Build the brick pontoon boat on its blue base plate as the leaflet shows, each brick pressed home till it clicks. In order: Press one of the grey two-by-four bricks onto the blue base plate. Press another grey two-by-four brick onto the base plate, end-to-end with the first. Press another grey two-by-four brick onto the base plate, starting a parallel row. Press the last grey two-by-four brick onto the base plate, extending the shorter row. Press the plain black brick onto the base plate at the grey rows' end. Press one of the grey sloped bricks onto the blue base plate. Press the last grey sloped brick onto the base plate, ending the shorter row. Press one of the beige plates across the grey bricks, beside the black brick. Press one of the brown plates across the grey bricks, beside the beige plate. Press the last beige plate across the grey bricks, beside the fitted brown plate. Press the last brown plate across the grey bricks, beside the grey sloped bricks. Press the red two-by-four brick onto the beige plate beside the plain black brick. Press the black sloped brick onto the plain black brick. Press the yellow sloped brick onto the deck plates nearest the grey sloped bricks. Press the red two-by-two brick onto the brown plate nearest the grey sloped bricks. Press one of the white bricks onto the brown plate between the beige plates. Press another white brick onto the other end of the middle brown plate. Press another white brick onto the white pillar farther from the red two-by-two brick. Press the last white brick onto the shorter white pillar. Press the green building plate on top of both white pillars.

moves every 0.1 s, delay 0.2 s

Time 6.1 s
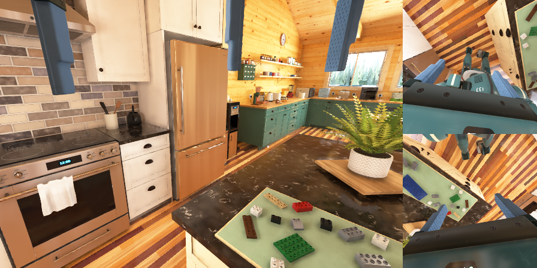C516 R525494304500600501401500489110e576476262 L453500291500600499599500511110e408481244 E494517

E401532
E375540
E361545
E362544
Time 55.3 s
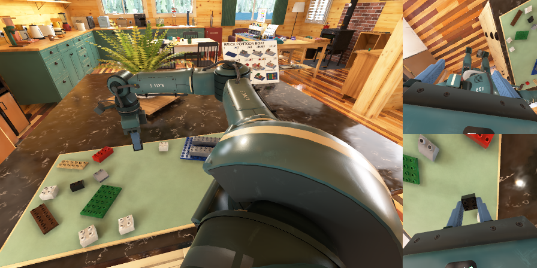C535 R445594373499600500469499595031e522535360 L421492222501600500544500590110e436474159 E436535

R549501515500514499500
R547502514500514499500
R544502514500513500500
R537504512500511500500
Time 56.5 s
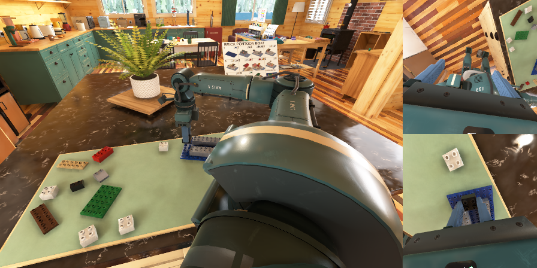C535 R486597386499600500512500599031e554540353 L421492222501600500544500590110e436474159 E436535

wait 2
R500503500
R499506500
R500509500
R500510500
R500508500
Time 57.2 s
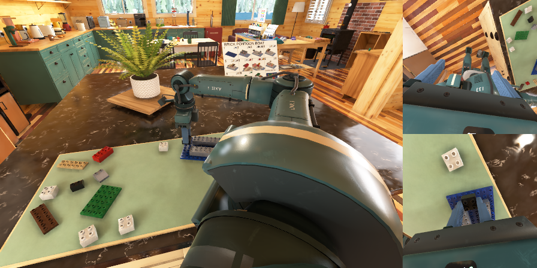C535 R486599386499600500512500599031e554541353 L421492222501600500544500590110e436474159 E436535

R500506500
R500506500
R500506500
R501504499
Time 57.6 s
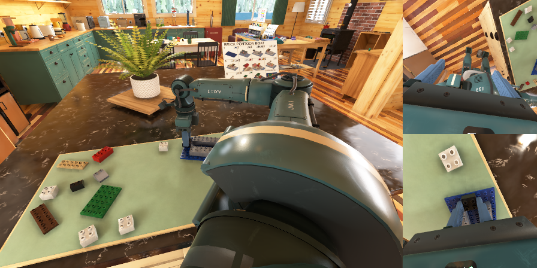C535 R486602386499600500512500599031e554541353 L421492222501600500544500590110e436474159 E436535

R502501499
R501501500
R500502502
R499505501
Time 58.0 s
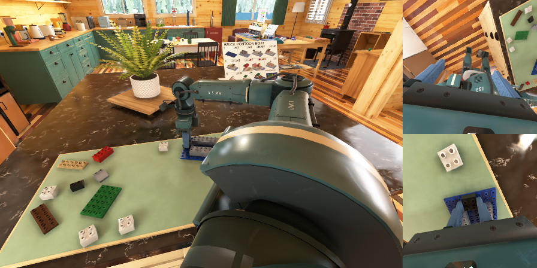C535 R486603386499600500512500599031e554541353 L421492222501600500544500590110e437474159 E436535

R500508500
R500511499
R500513499
hold
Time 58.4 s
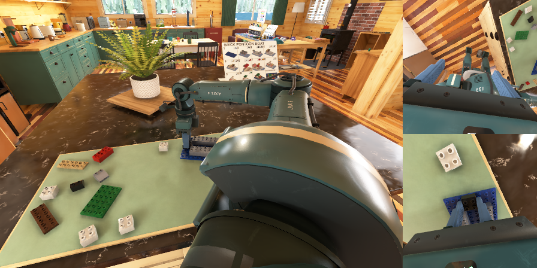C535 R486604387499600500512500599031e554541354 L421493222501600500544500590110e436474159 E436535

R501512499
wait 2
R500507499
R500502499499500499510
R500501499
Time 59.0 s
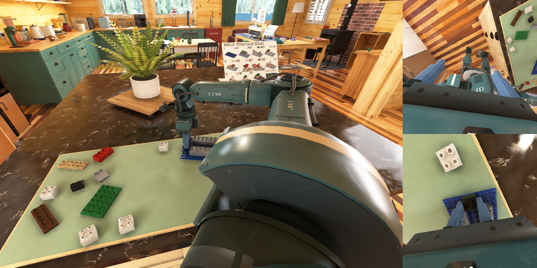C535 R486604387499600501512499599031e554541354 L421493222501600500544500590110e436474159 E436535

R500501499499500500500
hold
R501498500
R500492501
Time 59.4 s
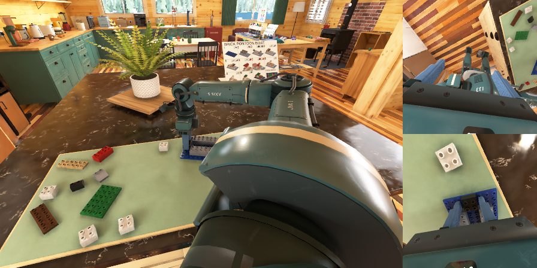C535 R486604386499600500512500599041e554541353 L421492222501600500544500590110e437474159 E436535

R498485500
R491482495500502500500
R483483490500504500505
R471487484500506500500
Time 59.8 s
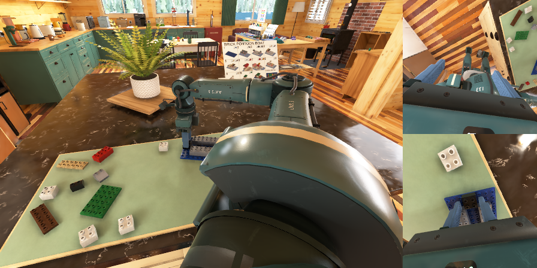C535 R486601386499600500512500599041e554541353 L421492222501600500544500590110e437474159 E436535

R462491479500508500500
R457495476500509500500e467492510
R455497475500509500500e464490509
R455499475500508500500e462491508
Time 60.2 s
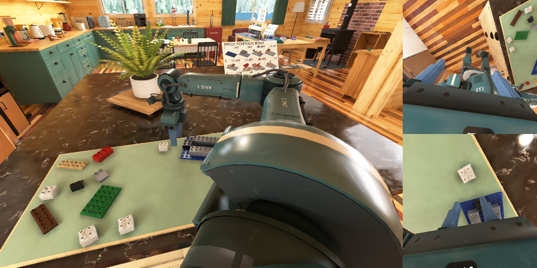C535 R475595380499600500520500598046e547539356 L421492222501600500544500590110e436474159 E436535

R455500474500508500500e461492506
R455500475500509501500e461493504
R455499475500509501500
R455500474499509500500
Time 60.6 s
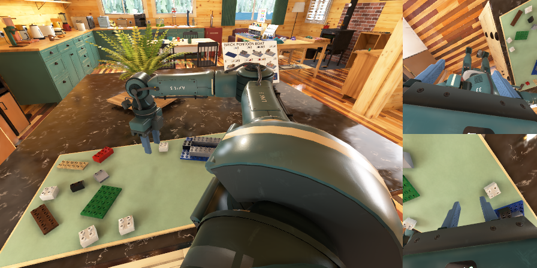C535 R456595369500600500532500595046e531536360 L421493222501600500544500590110e436474159 E436535

R455501474499508500500
R457503476500508500500
R460503478500508501500
R467504481500506501500
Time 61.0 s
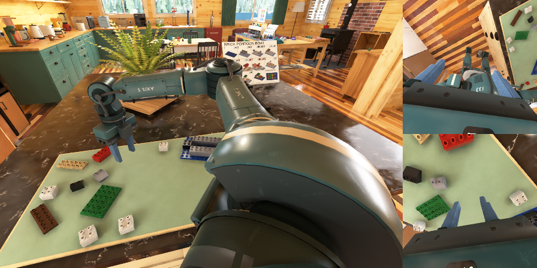C535 R439594359500600500543500590046e512533359 L421492222501600500544500590110e436474159 E436535

R473505484500505500500
R483507491
R493508496
R499506499500501501500
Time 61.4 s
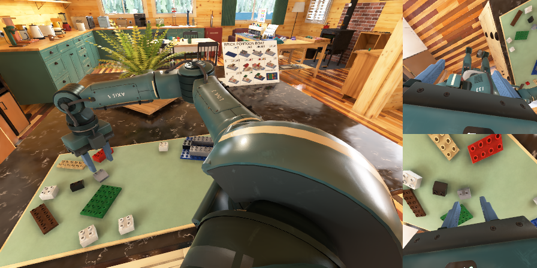C535 R424596350500600500552500585046e497534356 L421492222501600500544500590110e437474159 E436535

R500503500
hold
hold
hold
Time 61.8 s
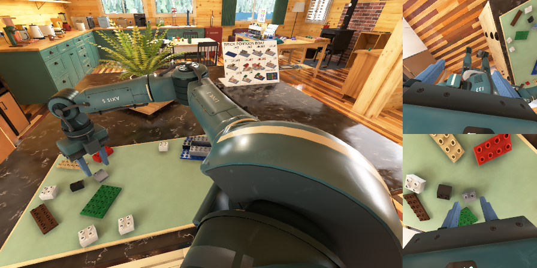C535 R420598348499600500555501584046e495535355 L421492222501600500544500590110e436474159 E436535

R500505500
R500511500
R500514500
R500512500
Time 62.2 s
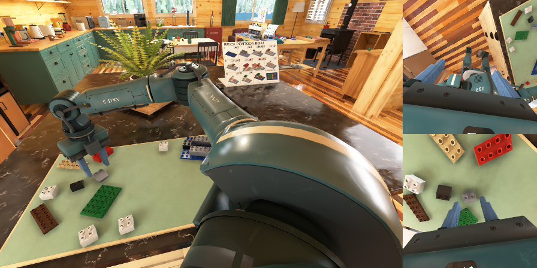C535 R420599348499600500555501584046e495535355 L421492222501600500544500590110e436474159 E436535

R500509500
R500507500500500500460
R500505500500500500460
R500504500500500500460
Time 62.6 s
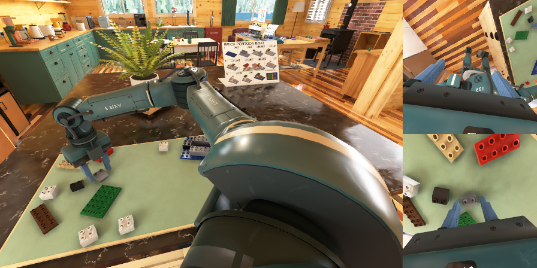C535 R420604348499600500555501584046e495537355 L421492222501600500544500590110e436474159 E436535

R500502500500500500465
hold
hold
R501493500500499500500
R504485502500498500500
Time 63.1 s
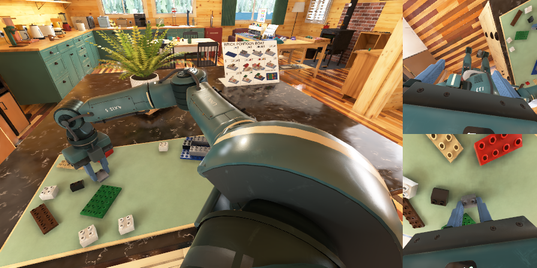C535 R420605349499600500555501584031e494538355 L421492222501600500544500590110e436474159 E436535

R513477506500497500500
R525475510500496500500
R537479514500495500500
R545486517500495500500e544493508
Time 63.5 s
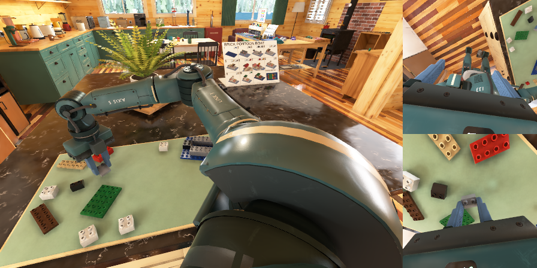C535 R424598350499600500552501586031e498536356 L421492222501600500544500590110e437474159 E436535

R548492518500494500500
R549496518500494499500
R549498518500494499500
R549499519500494499500
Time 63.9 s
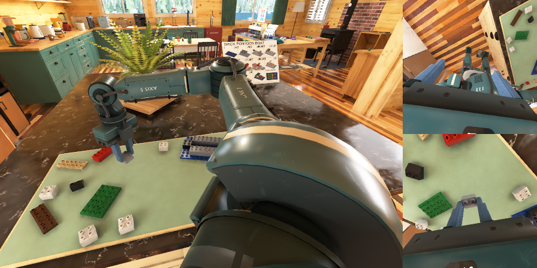C535 R443593357498600500544501590031e517533360 L421492222501600500544500590110e436474159 E436535

R549500519500494499500
R549500519500495500500
R550500518500495500500
R549500518500494500500
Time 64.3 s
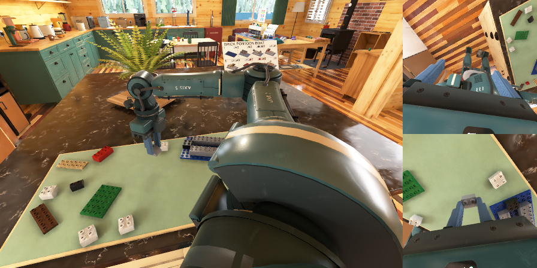C535 R464593365499600500536500593031e537536359 L421492222501600500544500590110e437474159 E436535

R549500519500494499500
R549501519500494499500
R549501518500494499500
R549500518500495500500
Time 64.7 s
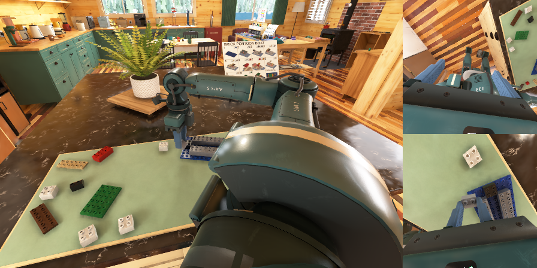C535 R485593373498600500528501596031e556541352 L421492222501600500544500590110e437474159 E436535

R549500518500495500500
R549501518500494499500e525509479
R548502518500494499500
R545503517500495500500
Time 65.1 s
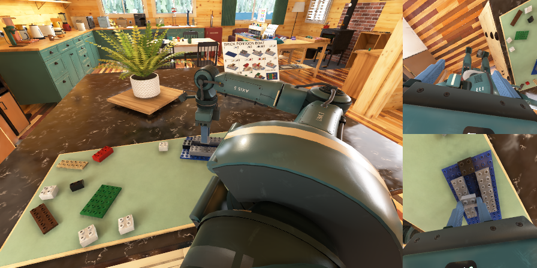C535 R503593380498600500521501598031e570544343 L421492222501600500544500590110e436474159 E436535

R538504514500496500500
R529505511500496499500
R518507507
R508508503
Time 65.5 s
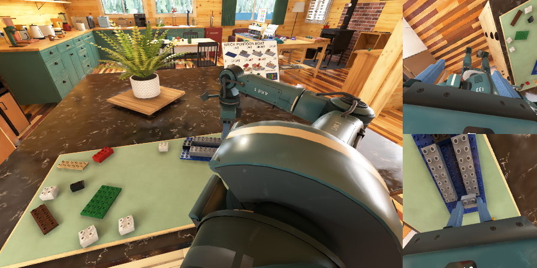C535 R523595388498600499513501599031e578547336 L421493222501600500544500590110e436474159 E436535

R503506501
hold
R500501500
hold
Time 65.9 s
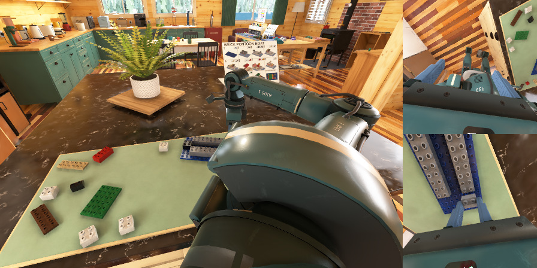C535 R527598389499600499511501599031e579547335 L421493222501600500544500590110e436474159 E436535

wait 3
R499503500e500505499
R499506501e500505499
R500508501e500501500
R500509500
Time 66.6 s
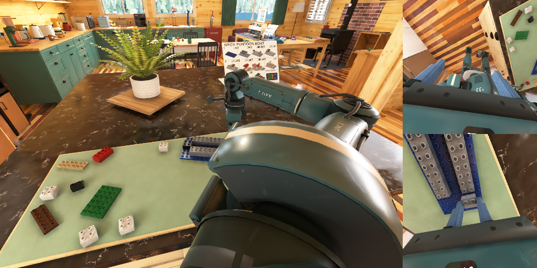C535 R527599389499600499511501599031e579548335 L421493222501600500544500590110e436474159 E436535

R500508500
R500506500
R500506500
R500506500
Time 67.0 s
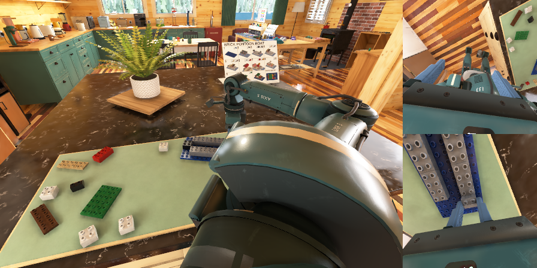C535 R527602390499600499511501599031e579548335 L421493222501600500544500590110e436474159 E436535

R499504501
R498502501
R499502500
R500502499
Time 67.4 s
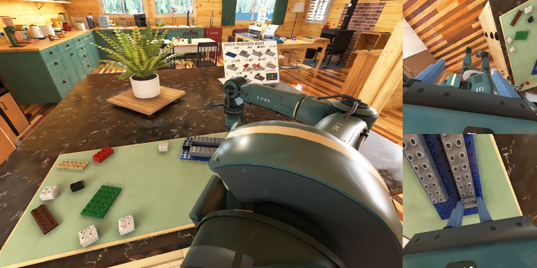C535 R527604390499600499512501599031e579548335 L421493222501600500544500590110e436474159 E436535

R500505499
R500508500
R500512500
R500513500
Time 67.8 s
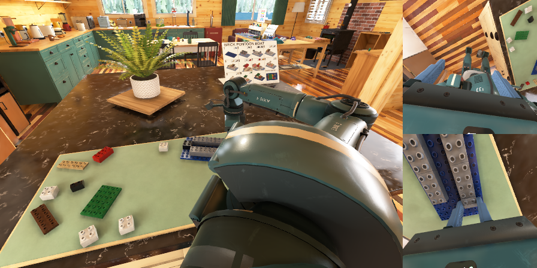C535 R527604390499600500511500599031e579548335 L421493222501600500544500590110e436474159 E436535

hold
hold
hold
R500506500
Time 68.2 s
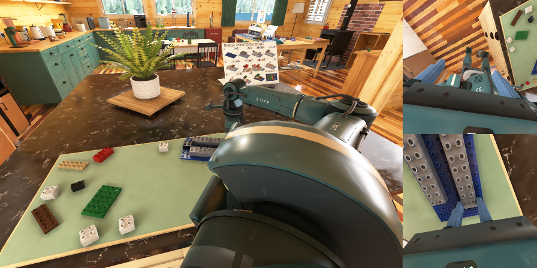C534 R526605391498600500512500599031e579548336 L421493222501600500544500590110e436474159 E436535

R500502500499499500510
R500501500499499500509
R500501500500500500500
R500499499
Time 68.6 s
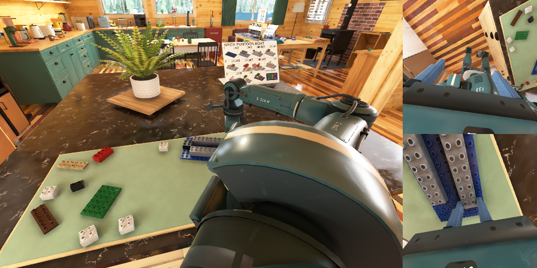C535 R527605390498600500511500599036e579548335 L421493222501600500544500590110e436474159 E436535

R500498499
R500491500e500504499
R501484501500503500500
R507481505500513500500
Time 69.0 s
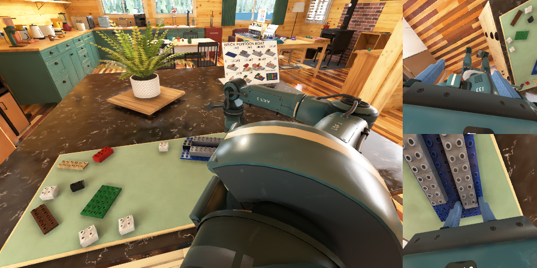C535 R527605390499600500511500599040e579548335 L421493222501600500544500590110e436474159 E436535

R515483509500525500506
R521487514500531500500
R525492516500533500500e500502500
R526495517500534500500e500503500
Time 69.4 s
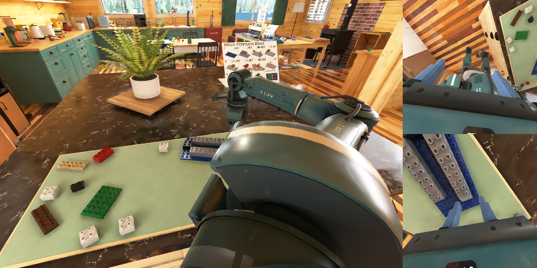C535 R530599392498600500530500596042e579548334 L421493222501600500544500590110e436474159 E436535

R526497517500534499500e499501501
R526498517500533499500e498500502
R526499517500533500500e498499502
R527500517500534500500e497500503
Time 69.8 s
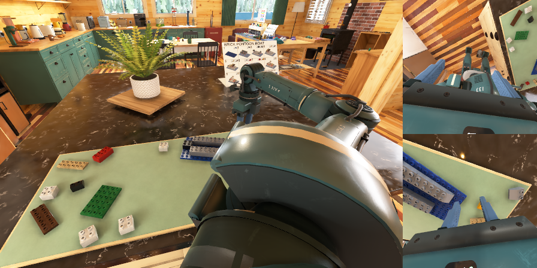C535 R542596400499600500576501565046e579548334 L421493222501600500544500590110e436474159 E436535

R527500517501533499500
R526500517501533499500
R526501517500534500500
R526502517500534500500
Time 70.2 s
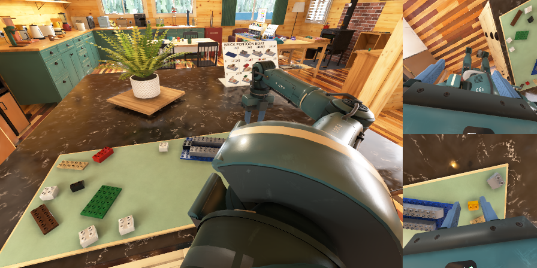C535 R553596407499600500598501521046e578548336 L421493222501600500544500590110e436474159 E436535

R526503517501533500500e491499510
R525504516501532500500e490499510
R523505515500530500500e487498511
R516507510500521499500e490499509
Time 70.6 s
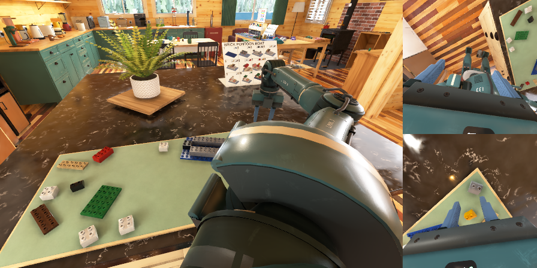C535 R564596415498600500596502471046e574547339 L421493222501600500544500590110e436474159 E436535

R508508505501511499500
R503506502
R501503501
hold
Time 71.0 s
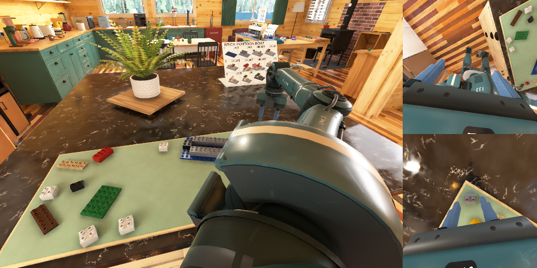C535 R570599418498600501585502447046e571546343 L421493222501600500544500590110e436474159 E436535

hold
hold
R498503498499506500500
R496506496499513500500
R496506496500514500500
